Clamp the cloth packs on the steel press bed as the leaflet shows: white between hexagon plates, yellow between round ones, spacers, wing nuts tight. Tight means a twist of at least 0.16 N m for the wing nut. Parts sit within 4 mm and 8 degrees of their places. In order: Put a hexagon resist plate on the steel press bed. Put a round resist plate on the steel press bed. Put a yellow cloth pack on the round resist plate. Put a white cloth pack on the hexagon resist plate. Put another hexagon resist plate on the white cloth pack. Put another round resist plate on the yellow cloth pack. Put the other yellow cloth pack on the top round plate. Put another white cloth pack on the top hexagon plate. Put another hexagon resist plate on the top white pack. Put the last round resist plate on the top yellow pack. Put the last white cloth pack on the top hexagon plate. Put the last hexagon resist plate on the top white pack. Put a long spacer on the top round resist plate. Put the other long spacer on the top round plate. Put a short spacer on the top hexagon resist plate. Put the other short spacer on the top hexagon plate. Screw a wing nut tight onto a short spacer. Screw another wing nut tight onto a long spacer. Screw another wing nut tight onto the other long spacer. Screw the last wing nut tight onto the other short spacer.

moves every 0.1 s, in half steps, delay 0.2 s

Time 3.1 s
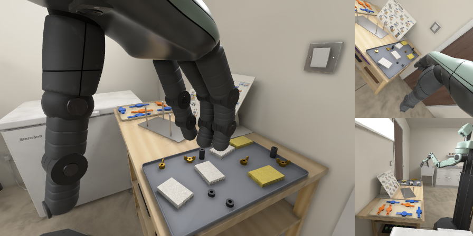C522 R490522282500600500574500568115t519487648i527625649m505626650r484626645e415506307

hold
B500500498
B500500491
B500500482
B500500474
R497500496 B500500466
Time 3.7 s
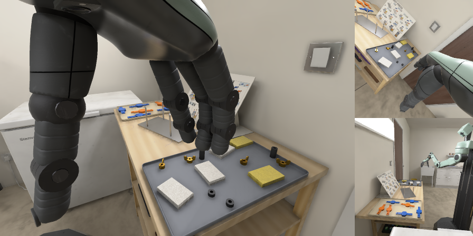C522 R489522280500600500575500566115t519487648i527625649m505626650r484626645e414506306

B500500458
B500500452
B500500447
B500500442
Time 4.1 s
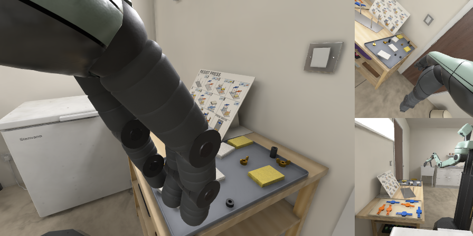C522 R479522262500600500582500557115t519487648i527625649m505626650r484626645e409506298

R498498499 B500500438
B500500436
R498500500 B500500435
B500500435
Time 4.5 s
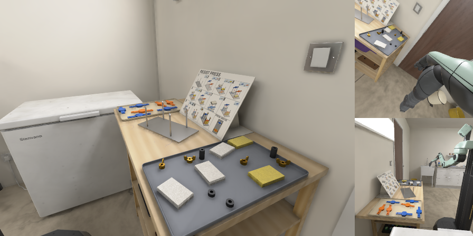C522 R459522236500600500591500542115t519487648i527625649m505626650r484626645e397506284

B500500437
B500500439
B500500442
B500500447
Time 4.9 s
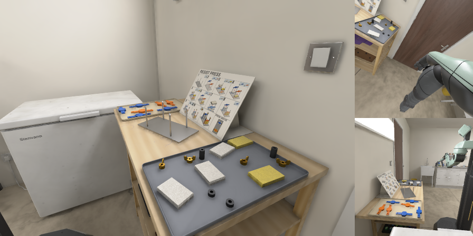C522 R436522215500600500597500525115t519487648i527625649m505626650r484626645e381506272

B500500453
B500500459
R502500502 B500500466
B500500474
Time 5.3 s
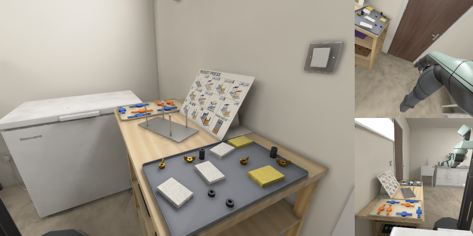C522 R411522199500600500600500509115t519487648i527625649m505626650r484626645e366506264

R502498502 B500500483
R505498503 B500500491
B503500498
B512500501
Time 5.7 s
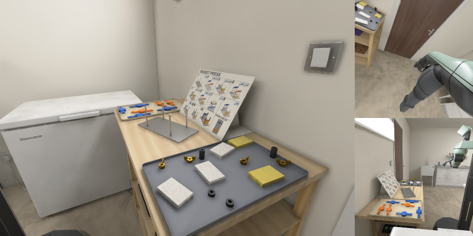C522 R398522192500600500600500501115t519487648i527625649m505626650r484626645e359506261

R502500500 B525500501
B536500500
B544500500
B551500500
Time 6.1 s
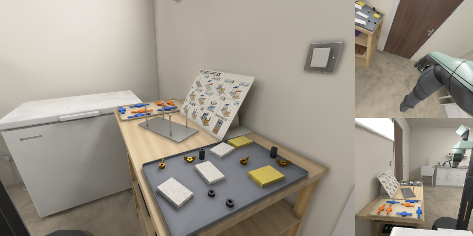C522 R404522192501600500600499500115t519487648i527625649m505626650r484626645e364506261

B554500500
B554500500
B552500500
B547500500
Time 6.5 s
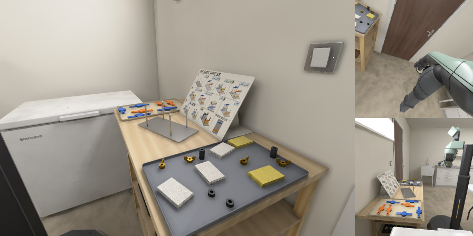C522 R428522192500600500600500500115t519487648i527625649m505626650r484626645e386506261

B538500500
B528500500
B517500500
B506500502
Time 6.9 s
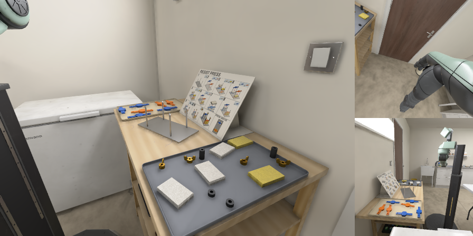C522 R448522192500600500600500500115t519487648i527625649m505626650r484626645e406506261

B500500509
B499500520
R502500502 B499500532
B500500543
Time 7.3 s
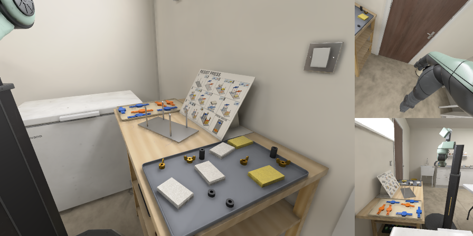C522 R451522193500600500600500501115t519487648i527625649m505626650r484626645e411506262

R507500503 B500500551
B500500556
B500500559
B500500559
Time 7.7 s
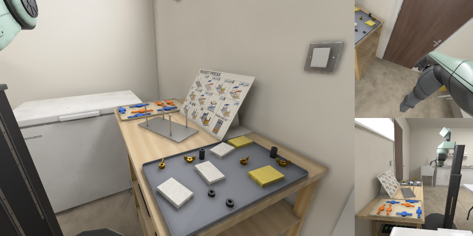C522 R475522205500600500599500516115t519487648i527625649m505626650r484626645e423506266

B500500557
B500500552
B500500546
B500500536
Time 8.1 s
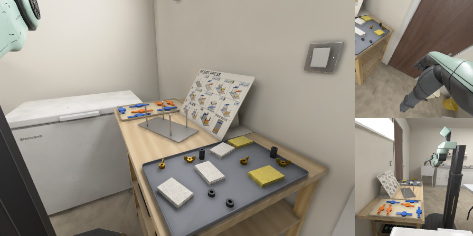C522 R500522225500600500594500533115t519487648i527625649m505626650r484626645e438506276

B500500525
R498500500 B500500514
R496500497
hold
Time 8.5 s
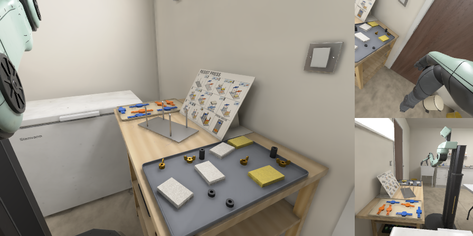C522 R512522237500600500591500542115t519487648i527625649m505626650r484626645e447506283

hold
hold
hold
hold
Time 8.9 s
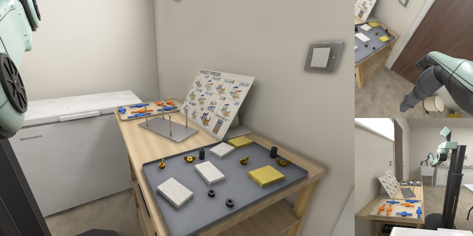C522 R512522237500600500590500543115t519487648i527625649m505626650r484626645e448506283

Ri499500500m500492500r500498500
Ri496500500m500469494r500477500
Ri494500499m501440472r501439484
Ri494500499m502439447r502427449
Rm502462453r502451438
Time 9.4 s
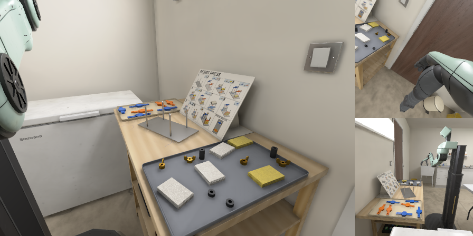C522 R512522237500600500591500543113t519487648i526625649m505614649r484620646e448506283

Rr502484453
Rm501497492r501498485
Rm501499493r501500495
hold
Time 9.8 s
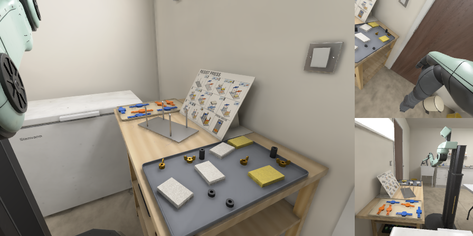C522 R512522237500600500591500542083t519487647i520625648m507553596r486548585e448506283

Rr500501497
hold
hold
R515516528t500502501i499491502
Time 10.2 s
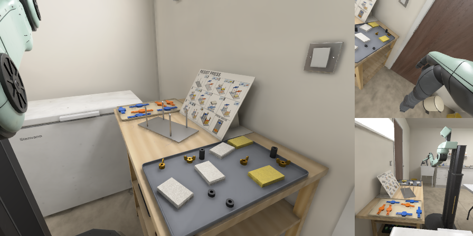C522 R512522237500600500591500542082t519487647i520625648m508552589r487548580e448506283

R533536558t500506501i499488502
R548554583t500509501i500486501
R556562597t500511501i500488500
R556564605t500509501i500489500
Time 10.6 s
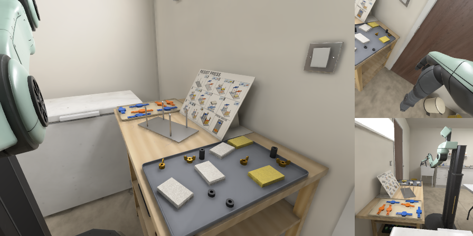C522 R516526243500600500591500543077t520489648i519617650m508552589r487548580e449512287

R554562607t500506499i500495500
R547558612t500505498i500495500
R539552618t500507499i500496500
R530544624t500509500i500497500
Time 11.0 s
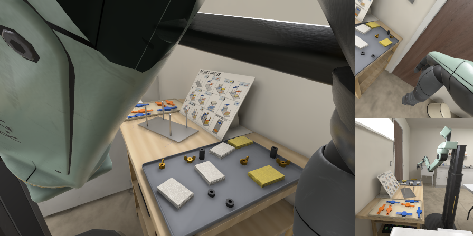C522 R529541269500600500591500542057t520502649i519603650m508552589r487548580e454528302

R521538629t500505500
R512528631t500505500
R502522631i500495500
R493514633t500501500i500499500
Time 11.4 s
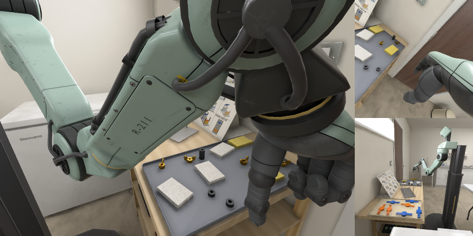C522 R535551297500600499591500542047t520510649i519600650m508552589r487548580e455542319

R485508634t500501500i500501500
R479502634
R477500634
R477500632
